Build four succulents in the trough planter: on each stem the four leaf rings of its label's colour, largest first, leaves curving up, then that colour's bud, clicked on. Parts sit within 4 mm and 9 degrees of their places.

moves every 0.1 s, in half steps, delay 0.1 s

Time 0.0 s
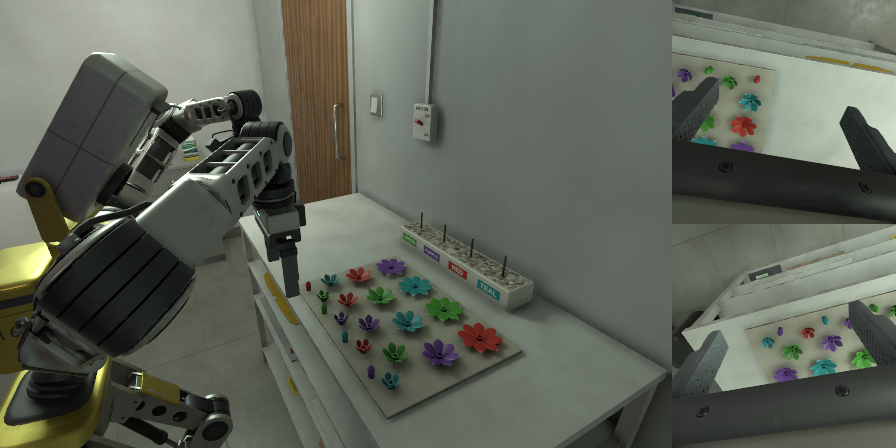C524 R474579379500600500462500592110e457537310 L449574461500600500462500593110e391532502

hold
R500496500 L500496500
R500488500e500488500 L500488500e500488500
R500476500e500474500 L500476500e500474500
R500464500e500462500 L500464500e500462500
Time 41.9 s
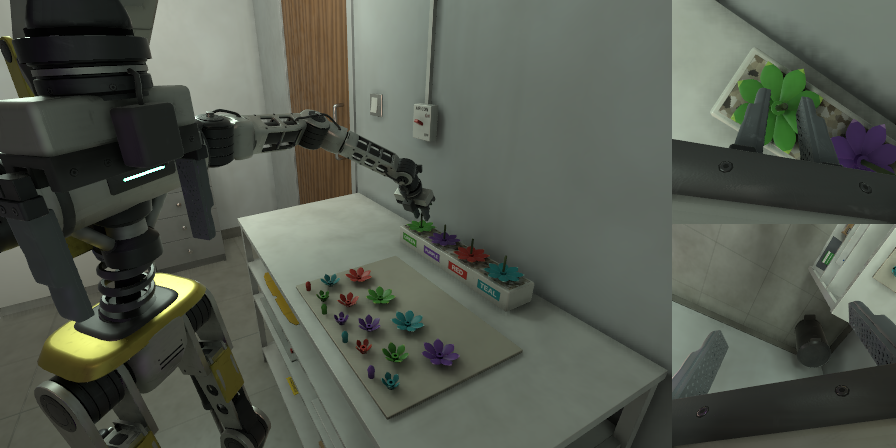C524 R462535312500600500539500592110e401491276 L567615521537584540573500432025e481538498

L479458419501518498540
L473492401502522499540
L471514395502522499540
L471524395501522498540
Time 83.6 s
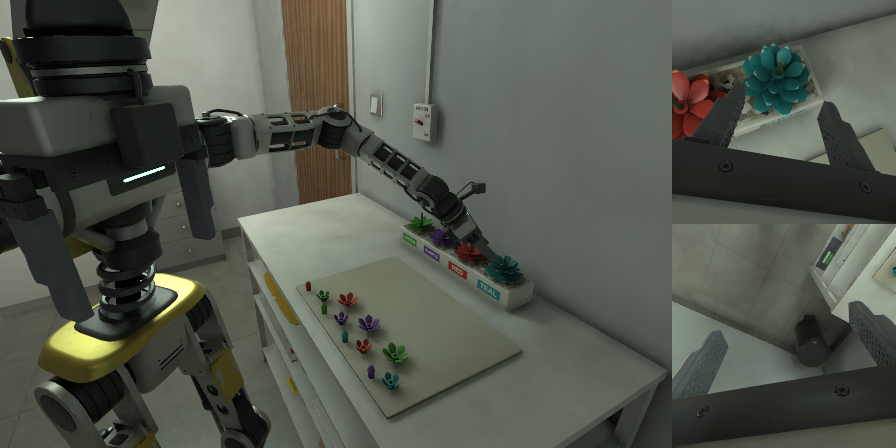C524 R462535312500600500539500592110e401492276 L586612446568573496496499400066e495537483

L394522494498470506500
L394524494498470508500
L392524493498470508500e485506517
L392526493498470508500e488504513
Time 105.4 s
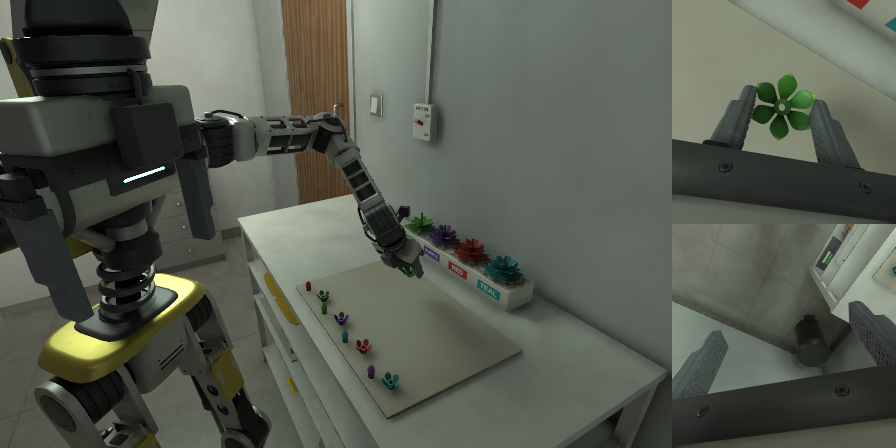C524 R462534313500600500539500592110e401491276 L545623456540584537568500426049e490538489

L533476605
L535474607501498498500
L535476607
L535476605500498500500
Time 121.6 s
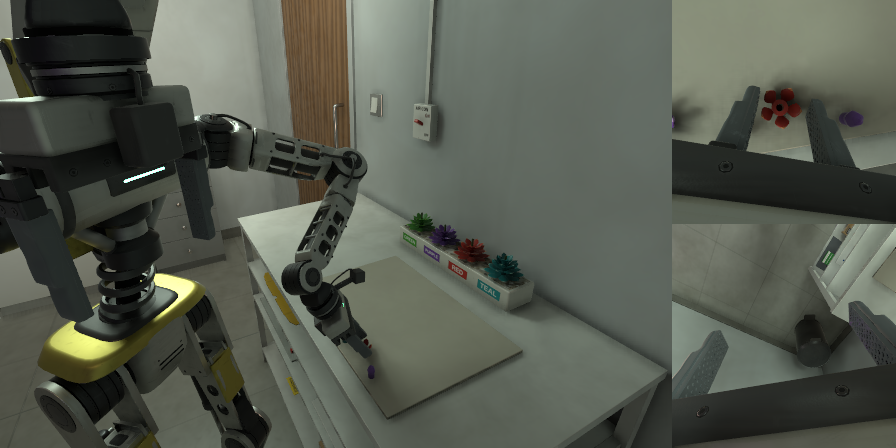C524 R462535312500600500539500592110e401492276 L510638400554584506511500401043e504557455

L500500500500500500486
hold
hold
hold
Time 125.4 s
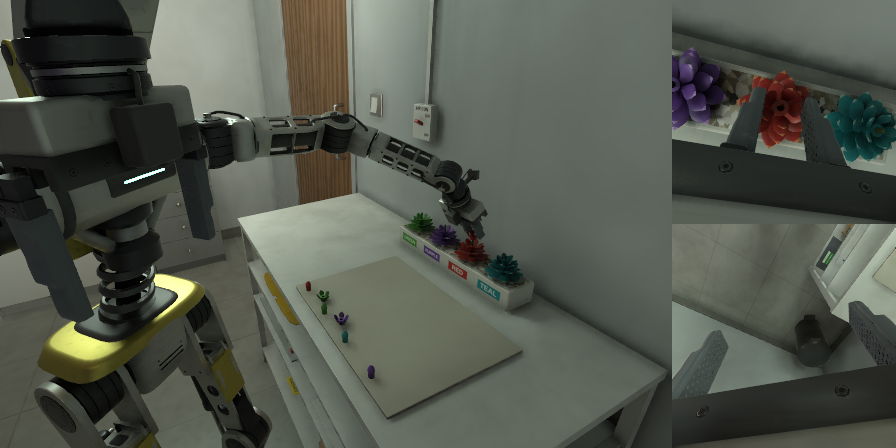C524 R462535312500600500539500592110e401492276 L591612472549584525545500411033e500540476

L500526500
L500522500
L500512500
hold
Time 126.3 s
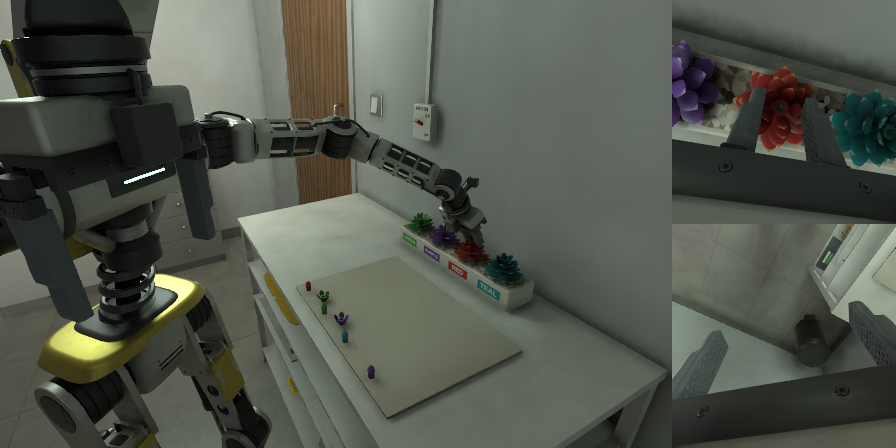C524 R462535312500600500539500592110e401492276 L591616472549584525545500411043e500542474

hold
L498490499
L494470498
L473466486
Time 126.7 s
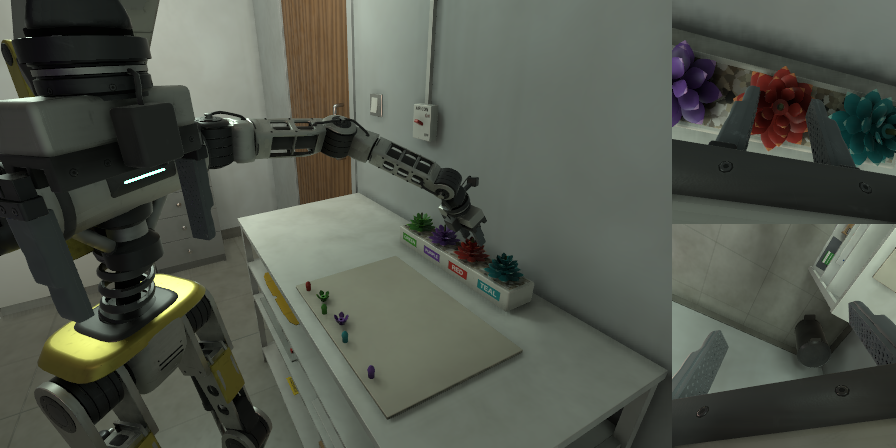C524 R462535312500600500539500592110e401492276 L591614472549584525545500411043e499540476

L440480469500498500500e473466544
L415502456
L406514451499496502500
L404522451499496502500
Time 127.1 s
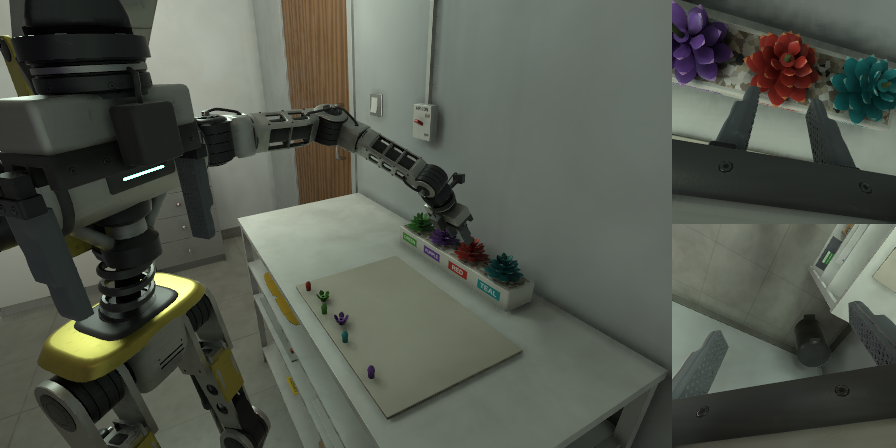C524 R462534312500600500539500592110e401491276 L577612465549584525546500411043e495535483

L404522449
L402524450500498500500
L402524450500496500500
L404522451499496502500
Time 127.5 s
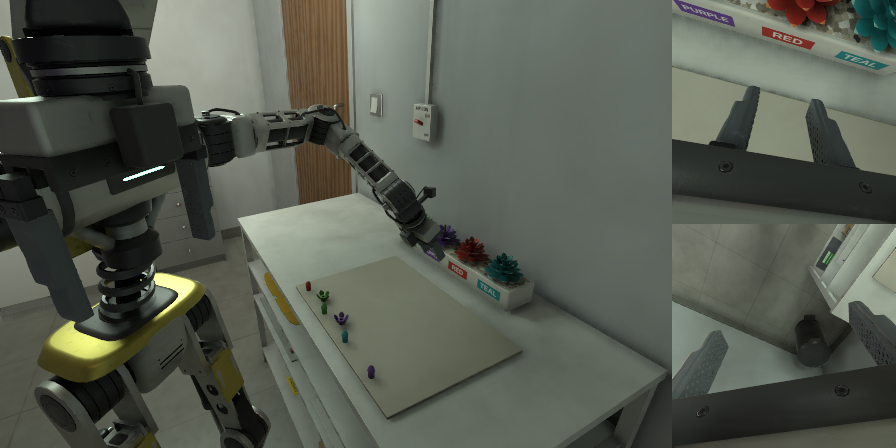C524 R462535312500600500539500592110e401491276 L557616454548583526548500412043e490536489

L404522449e506504493
L404522449499498502500
L406522449500496500500
L404522451
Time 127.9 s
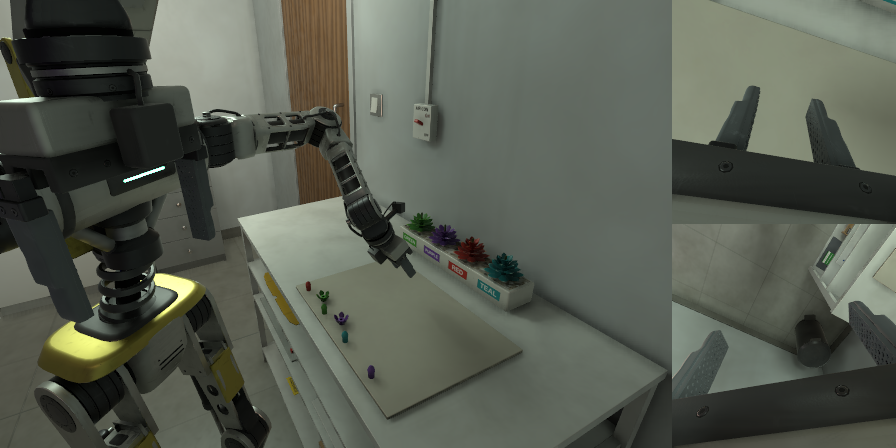C524 R462535312500600500539500592110e401492276 L534621442547584527550500414043e491539487

L404522449500498500500
L404522449499496502500
L404522451e532530443
L409520452500498500500
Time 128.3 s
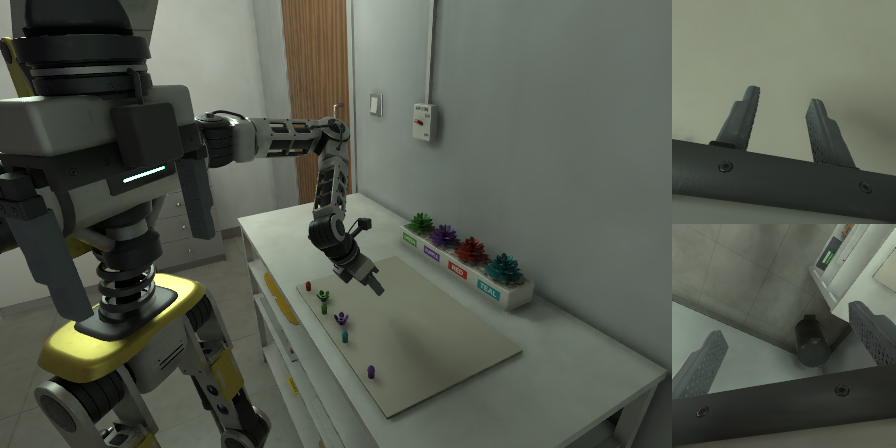C524 R462534312500600500539500592110e401491276 L513626431546584528552500415043e497545478

L419518457500498500500
L437520466
L462524479
L482522491
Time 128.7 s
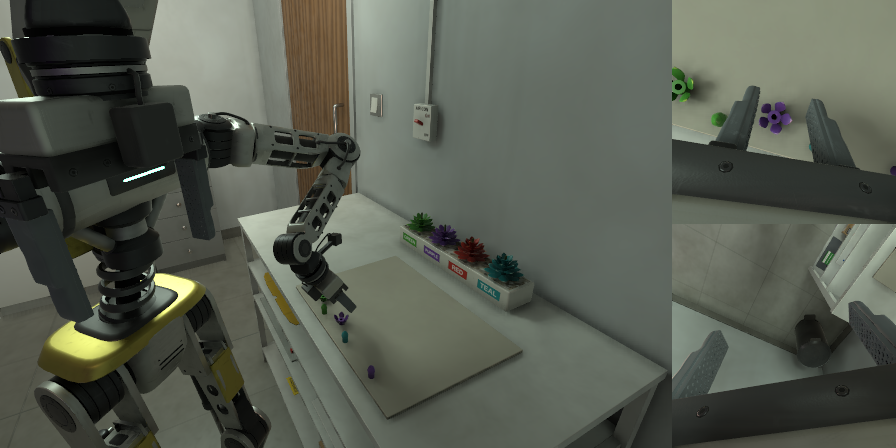C524 R462535312500600500539500592110e401491276 L499630424547584529553500415043e501553468

hold
hold
hold
L500512500500498500500
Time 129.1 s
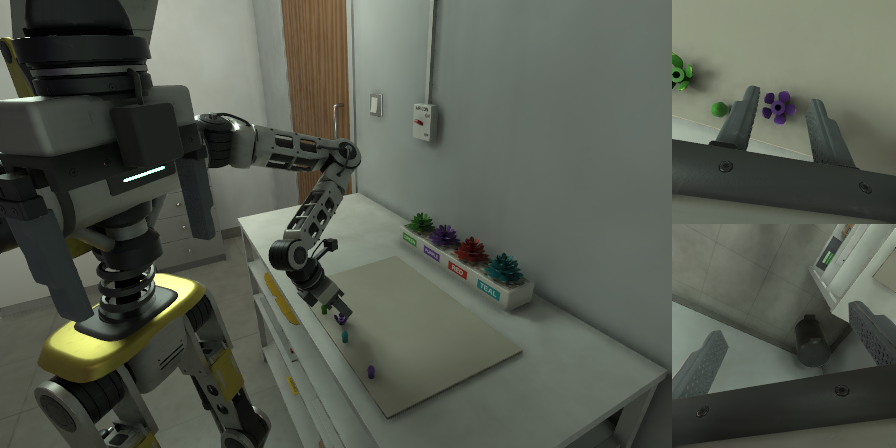C524 R462535312500600500539500592110e401492276 L498631424546584529553500415043e501554467

L500524500
L500528500
L502526501
L500518500
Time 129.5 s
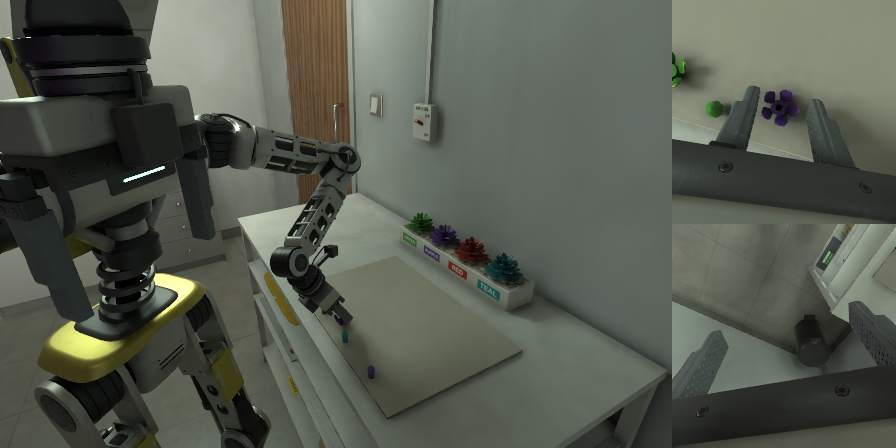C524 R462535312500600500539500592110e401492276 L499637424546584529554500416043e500557466

L500510500
hold
hold
L500500500500500500486
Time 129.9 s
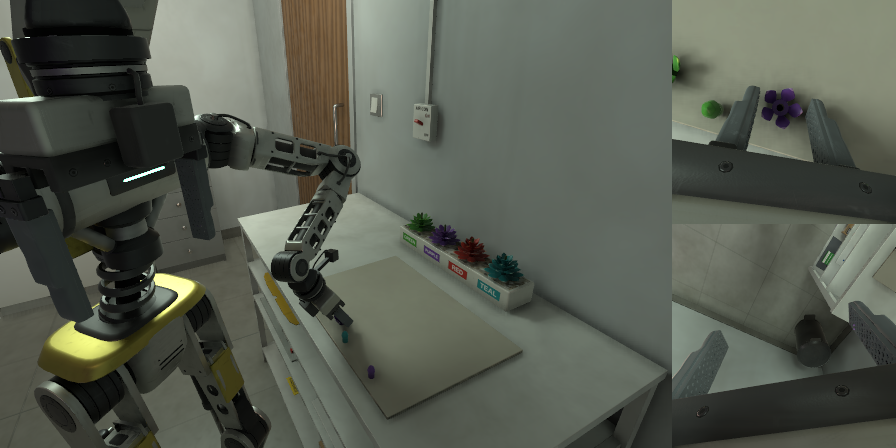C524 R462535312500600500539500592110e401492276 L499638424546584529554500416043e500558465

hold
hold
hold
L501498502
L511488511500500500495e501482513
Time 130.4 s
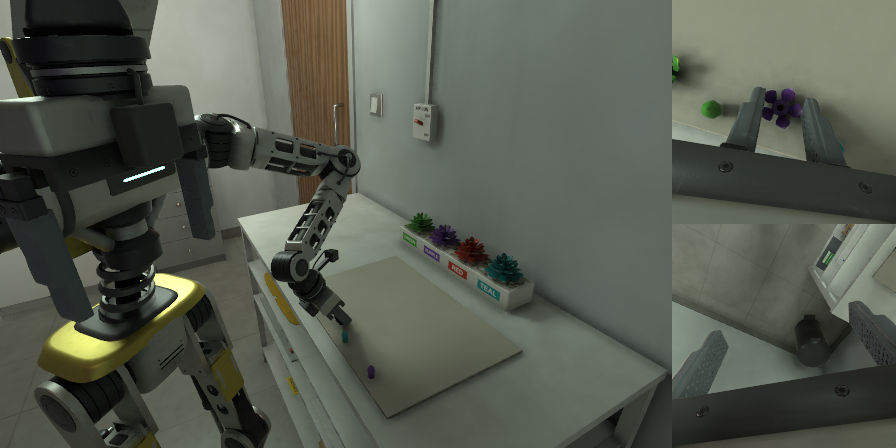C524 R462535312500600500539500592110e401492276 L499638424546584529554500416033e500558465

L529480524e498468531
L552474545500502500500e487452561
L569472565e472448579
L579470574500502500500e461448583
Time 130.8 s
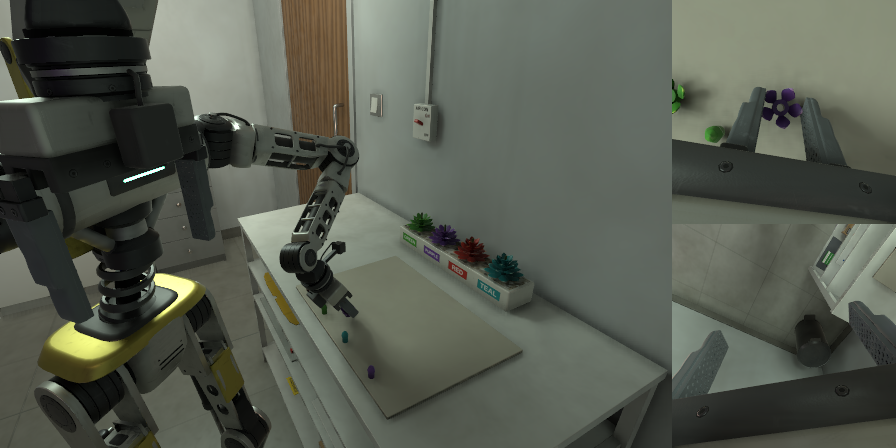C524 R462535312500600500539500592110e401492276 L507634431546584529553500415033e497548477

L581470574500502500500e456450575
L581470574500502500500
L579470574500502500500
L581470574
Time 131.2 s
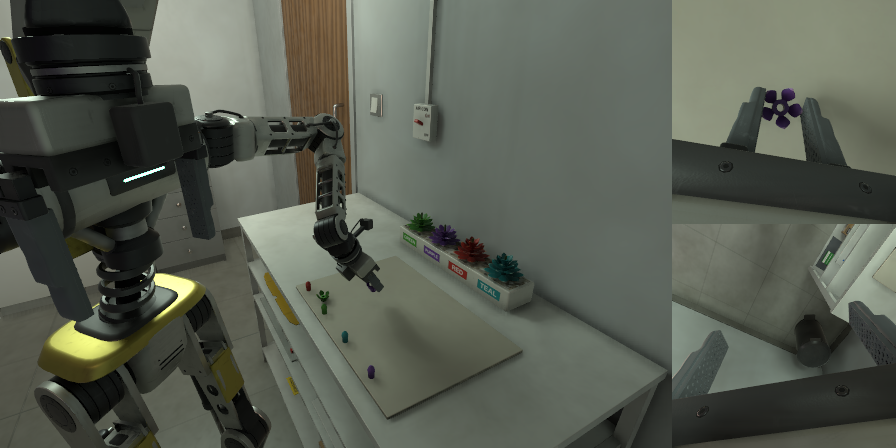C524 R462534312500600500539500592110e401492276 L524627447546584528552500415033e487540492

L581470574500504500500
L581470574
L581470574
L580470572501502498500
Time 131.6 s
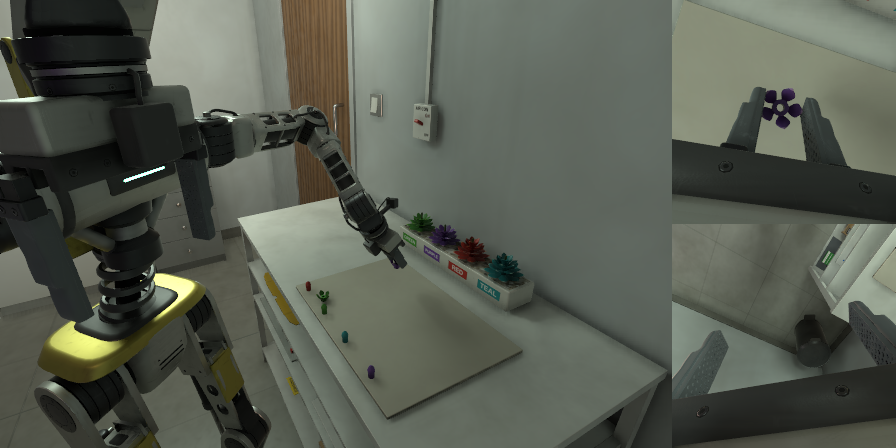C524 R462535312500600500539500592110e401492276 L541621463547584527550500414033e480537499

L580470572501504498500
L581470574
L581470574502502501500e510490494
L582468572e518488488
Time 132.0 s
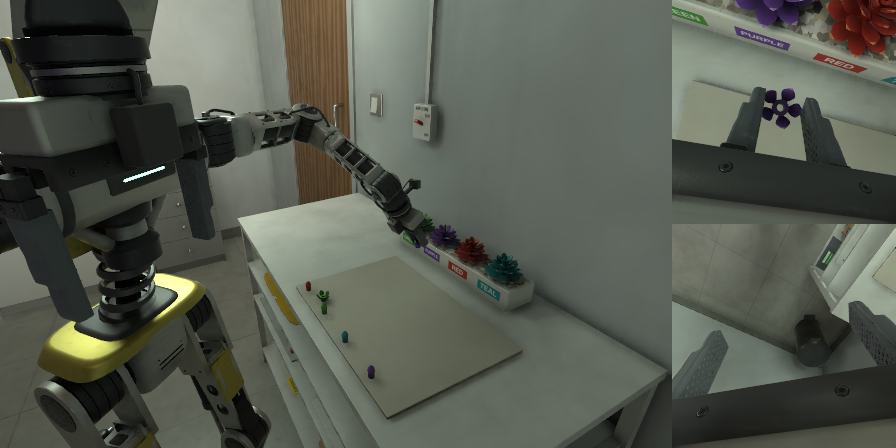C524 R462535312500600500539500592110e401492276 L556616477547584526549500413033e478536500

L578470571500502500500e524492482
L571474565501504498500e524496482
L561478556
L541492538
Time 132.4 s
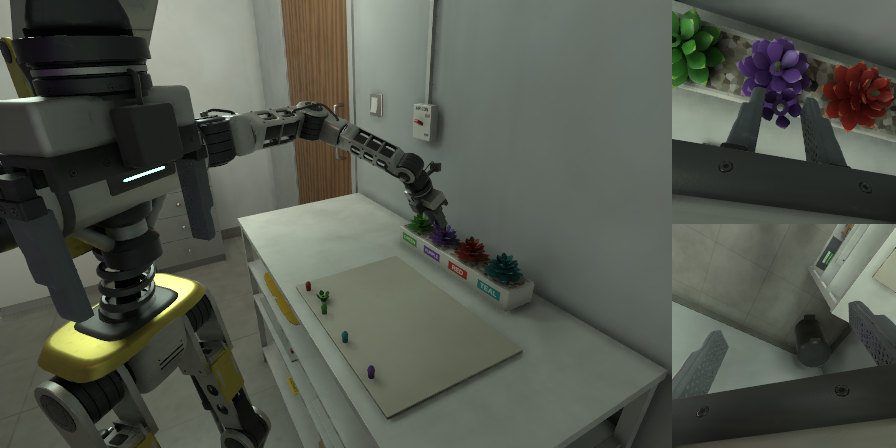C524 R462535312500600500539500592110e401492276 L575609493548584525547500412033e484534495

L523508521
hold
L501504502
hold
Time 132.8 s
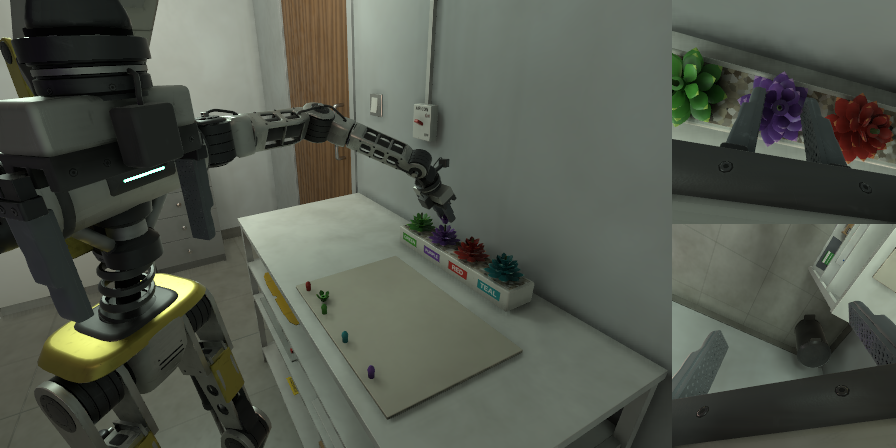C524 R462535312500600500539500592110e400492276 L579609497548584526547500412033e487535493

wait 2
L500502500
L502504501
L502508499
L501510498
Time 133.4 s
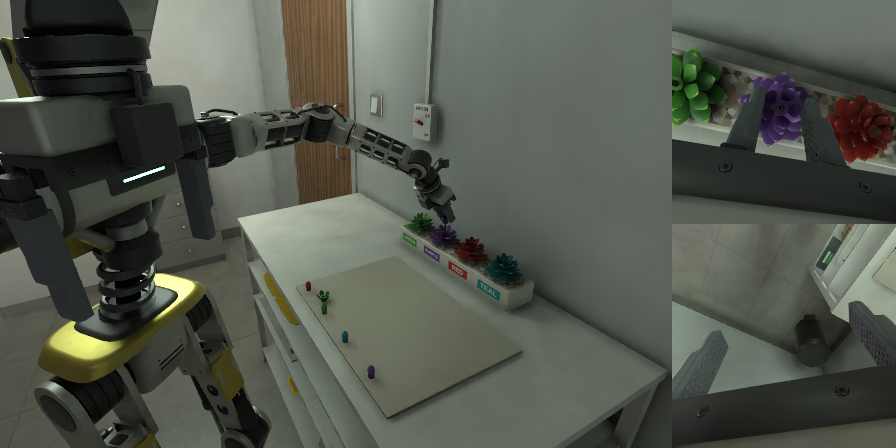C524 R462535312500600500539500592110e401492276 L579610497548584526547500412033e487535492

L500512500
L499512502
L500520500
L500526500
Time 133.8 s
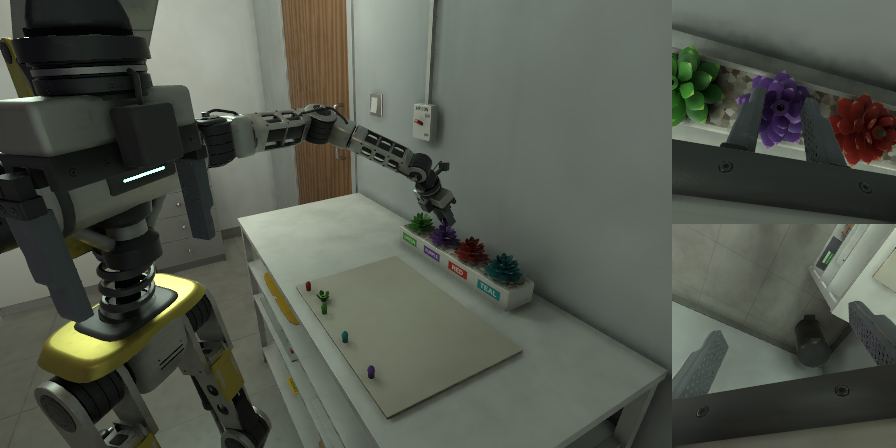C524 R462535312500600500539500592110e401492276 L579612497548584526547500412033e488536492

L500520500
L500510500
hold
L500502500499500502500
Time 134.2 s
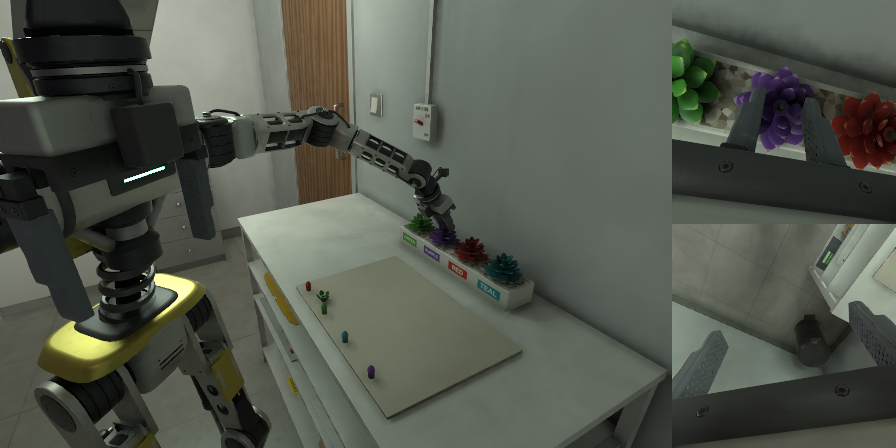C524 R462535312500600500539500592110e401492276 L579616497549584526547500412033e489538491

hold
hold
L500500500500500500510
hold
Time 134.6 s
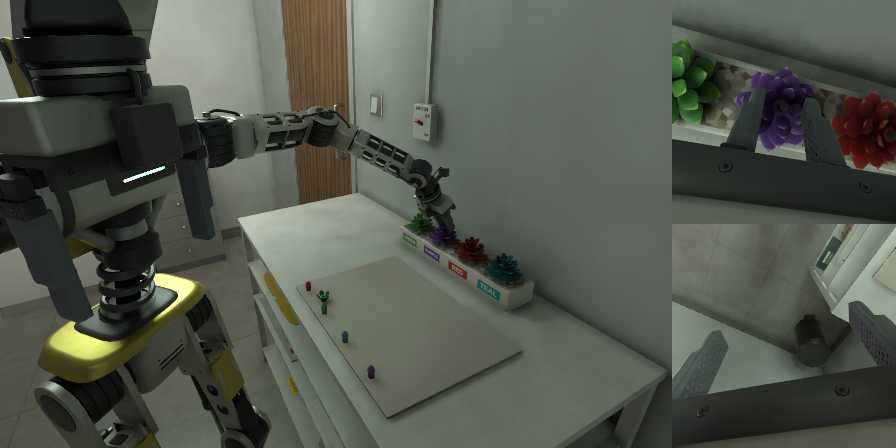C524 R462535312500600500539500592110e401492276 L579616497548584526547500412038e489538490

L500496500
L496480499
L488464492
L457472476500494500500
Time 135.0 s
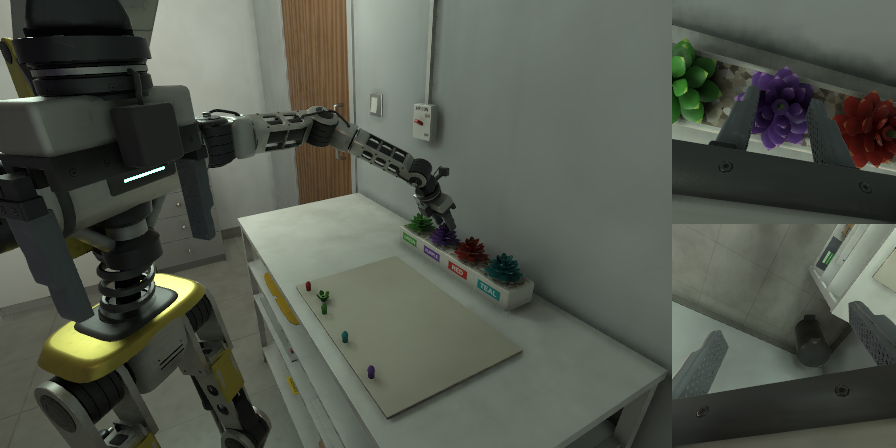C524 R462535312500600500539500592110e401492276 L579615497548584526547500412043e488537491

L426492461501486498500
L409508452502484499500
L406518451502484499500
L404522449500484500500
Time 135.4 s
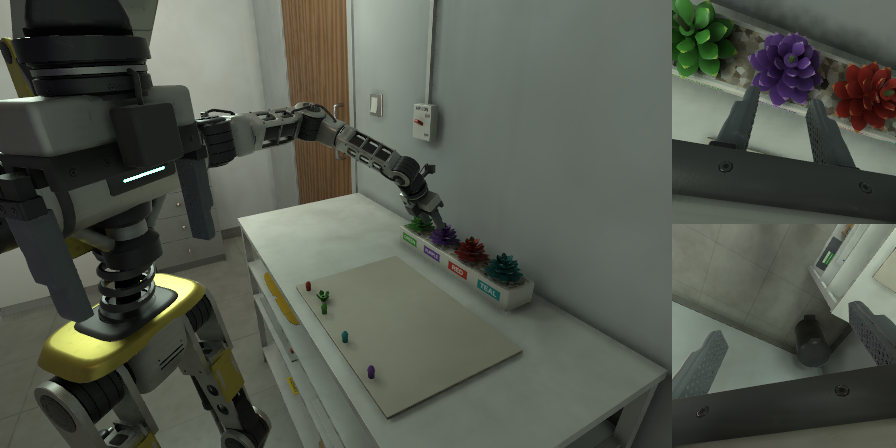C524 R462534312500600500539500592110e401492276 L563612489546583531555500416043e478535500

L404524449500484500500
L404524449500484500500
L404524449502484501500
L402522450502484501500
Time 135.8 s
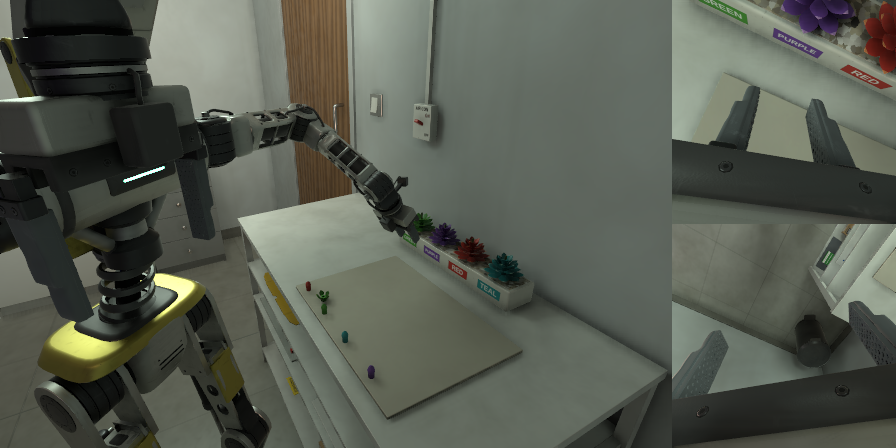C524 R462535312500600500539500592110e401492276 L543617478543583536564500423043e474537502

L404522449500484500500
L404522449500484500500
L404522449500484500500
L404522449500484500500
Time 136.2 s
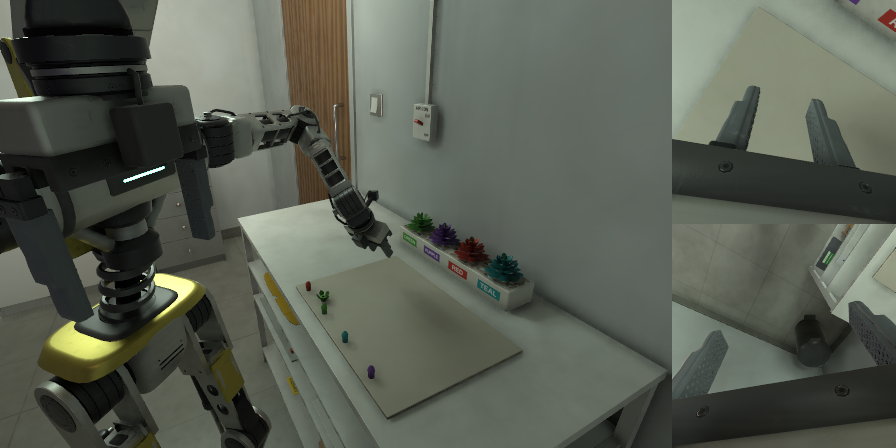C524 R462535312500600500539500592110e401492276 L522621467539582542572500431043e478539500

L406522449502484499500
L404522449502484499500
L406522451500484500500
L413520455500486500500
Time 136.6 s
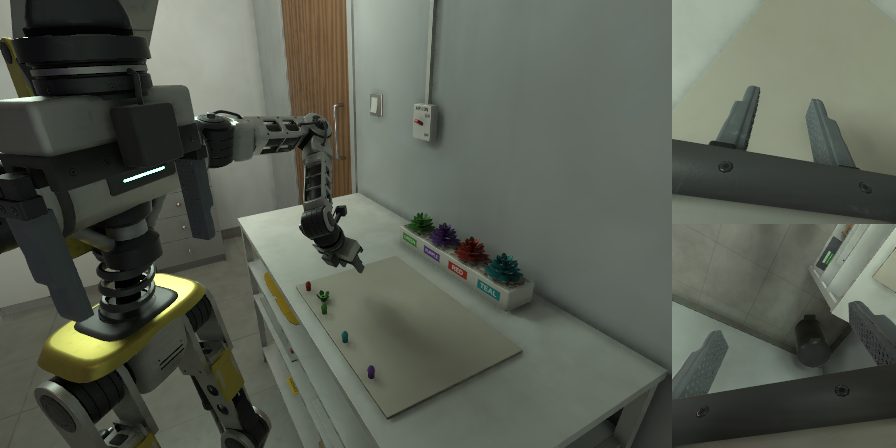C524 R462535312500600500539500592110e401492276 L502626456535581547580500440043e487546491

L426518461500488500500
L450520472500490500500
L473522484
L489516495
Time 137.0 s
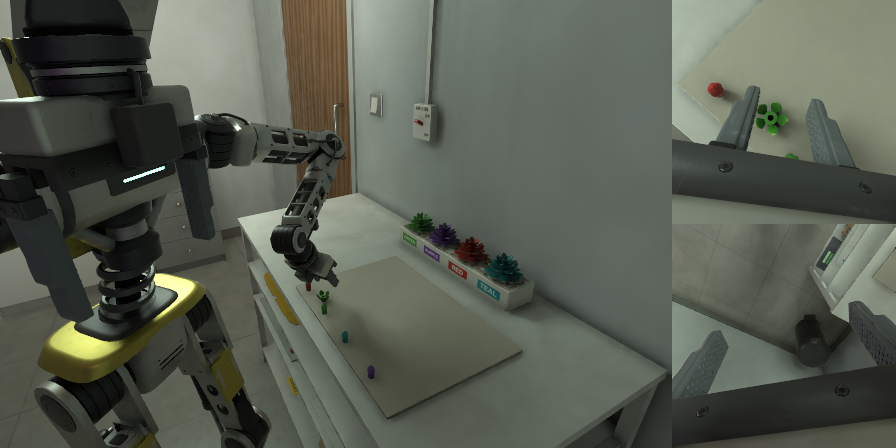C524 R462535312500600500539500592110e401492276 L489629449532581549584500446043e492553483

hold
L500502500
hold
L500502500
L500512500500498500500
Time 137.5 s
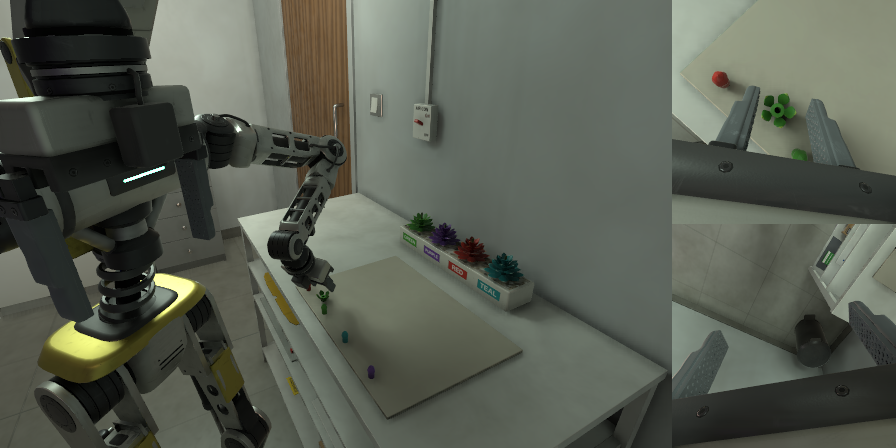C524 R462535312500600500539500592110e401492276 L487631448531581549584500446043e492554482

L500524500
L500528500500498500500
L500526500
L500518500
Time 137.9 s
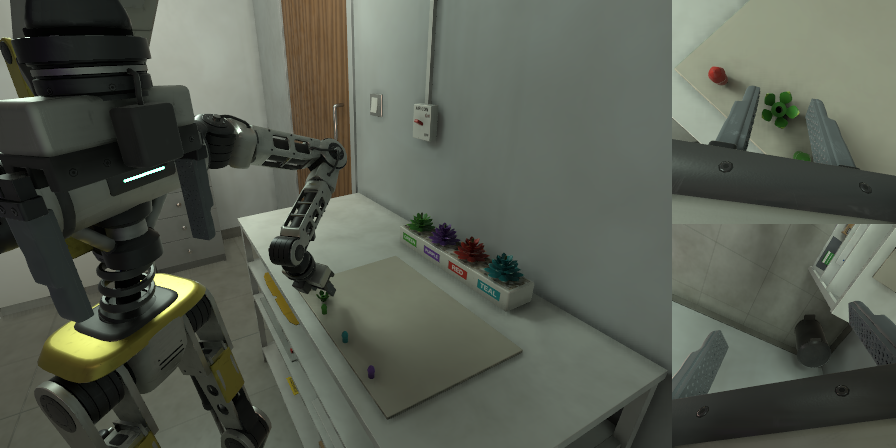C524 R462535312500600500539500592110e401492276 L487636448531581550585500448043e493557480

L500510500
hold
hold
L500500500500500500486
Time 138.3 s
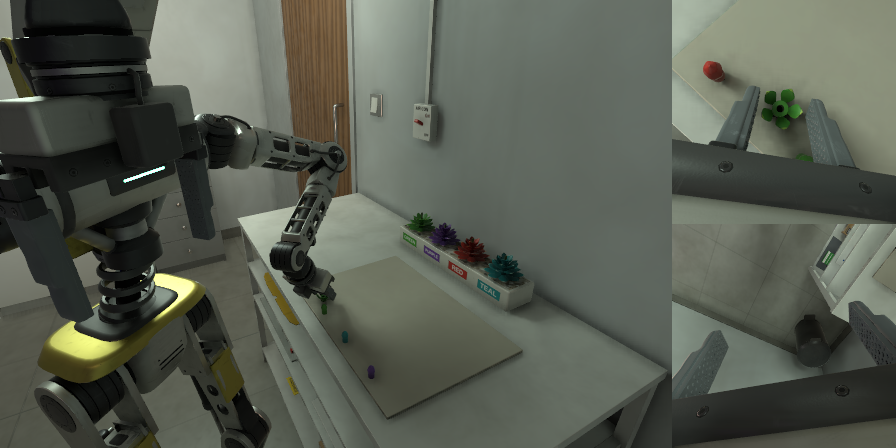C524 R462535312500600500539500592110e401492276 L487638448531581550585500448043e493558480

hold
hold
hold
L502498501
L513488512500502500495
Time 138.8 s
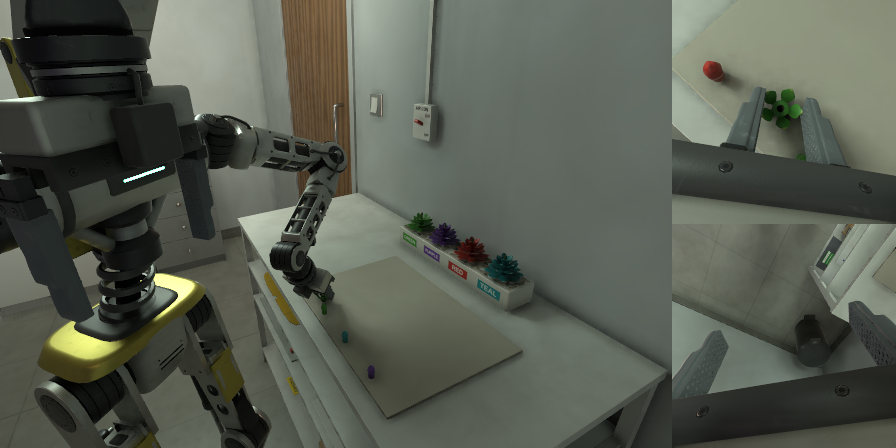C524 R462535312500600500539500592110e401492276 L487638448531581550585500448033e493558480

L528478526500504500500
L549474547500508500500
L570472563500514500500
L579470574500516500500
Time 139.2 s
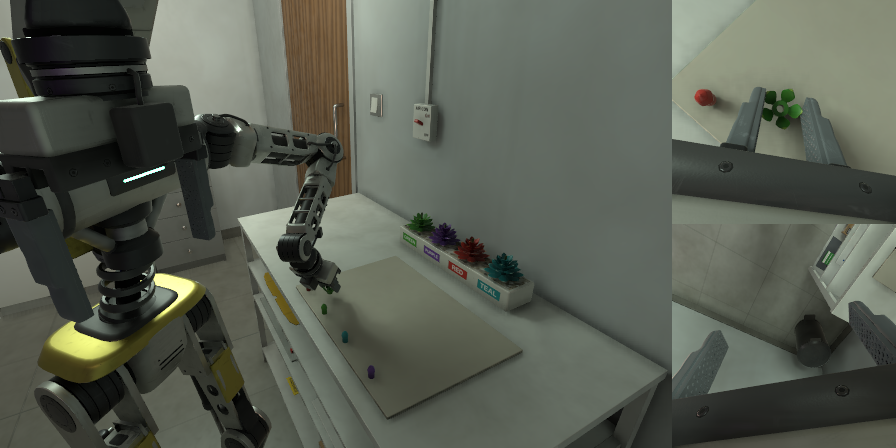C524 R462535312500600500539500592110e401492276 L493634454532581549584500445033e489552487

L581470576500516500500
L581470574501514498500
L581470574501514498500
L581470574500516500500
